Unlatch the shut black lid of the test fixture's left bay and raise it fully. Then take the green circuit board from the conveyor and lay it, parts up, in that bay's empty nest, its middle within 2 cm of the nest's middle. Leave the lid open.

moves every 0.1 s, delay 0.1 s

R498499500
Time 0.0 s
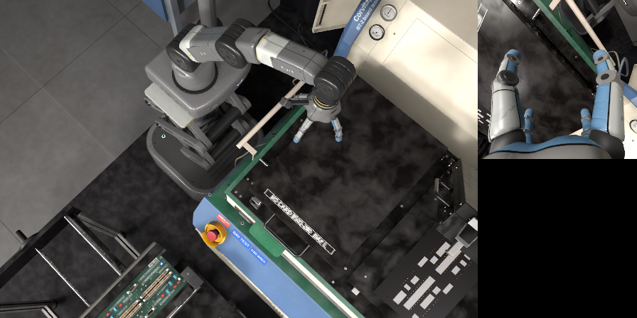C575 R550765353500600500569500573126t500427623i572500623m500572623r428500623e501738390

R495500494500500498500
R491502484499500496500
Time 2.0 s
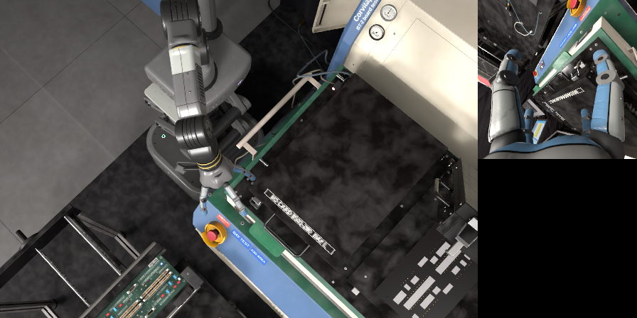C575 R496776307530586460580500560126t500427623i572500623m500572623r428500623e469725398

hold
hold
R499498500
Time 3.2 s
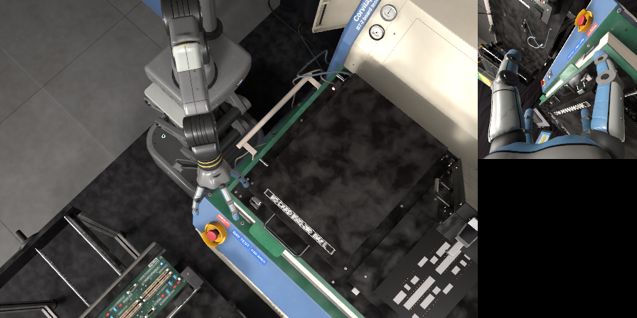C575 R490780304512584447585518549126t500427623i572500623m500572623r428500623e469724402

R486506493485504510500
R487508493484502507500
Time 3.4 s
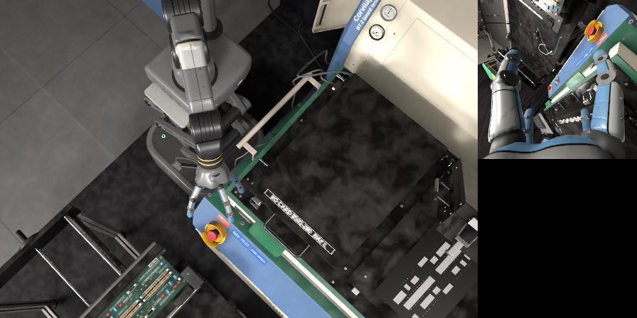C575 R487781303504578438585530543126t500427623i572500623m500572623r428500623e469724404

R492513494485497502500
R497517495486494497500
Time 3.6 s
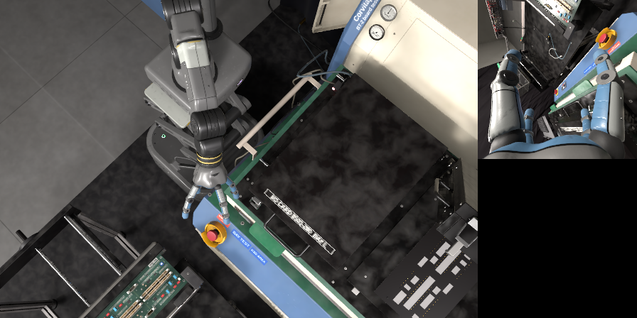C575 R485783301500573431584537539126t500427623i572500623m500572623r428500623e469723405

R499517497488494492500
R496514497489495491500
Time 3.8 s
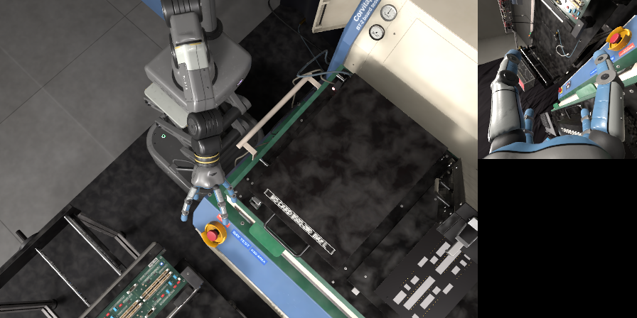C575 R484787300505565424583540539126t500427623i572500623m500572623r428500623e468723405

R495511498490495489500
R497510499491494487500
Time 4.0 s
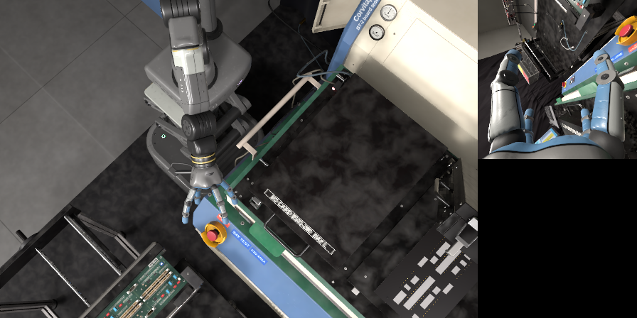C575 R484790299514556418585536539126t500427623i572500623m500572623r428500623e468724404

R498509499493492487500
R499509497495490487500
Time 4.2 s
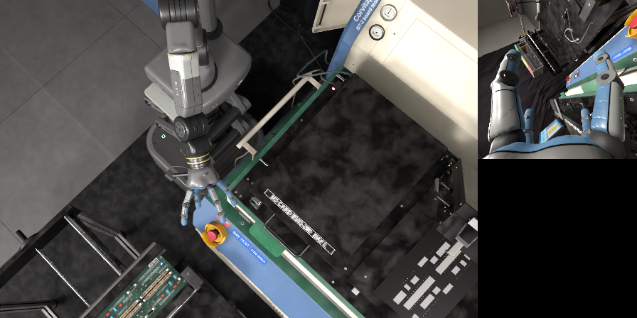C575 R483793299524549416586530542126t500427623i572500623m500572623r428500623e467724401

R502510500499488487500
R504511505503487488500
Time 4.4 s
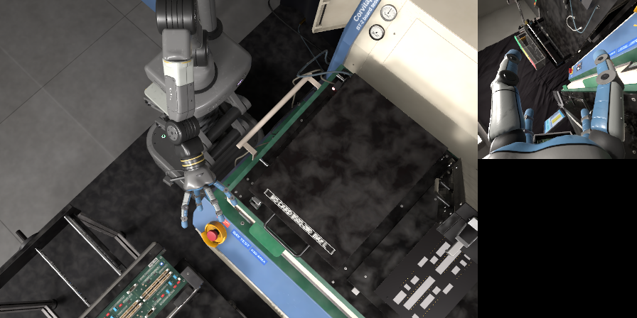C575 R484794298532545417585525546126t500427623i572500623m500572623r428500623e466725399

R505512509505488489500
R506514512507488490500
